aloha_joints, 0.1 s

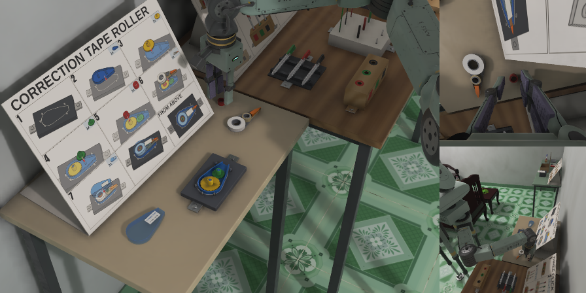R joints 46 103 -89 96 -76 90 -32, 749 28 815, 0 0 -100, 99 -13 0, 31. Torso joints 553. Camera 61 898 1755, 44 -55 -71, -78 -62 -1
[0.806, 1.805, -1.554, 1.684, -1.333, 1.562, -0.561, 0.25, 0.553]

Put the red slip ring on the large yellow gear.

[0.805, 1.791, -1.568, 1.686, -1.349, 1.548, -0.562, 0.25, 0.553]
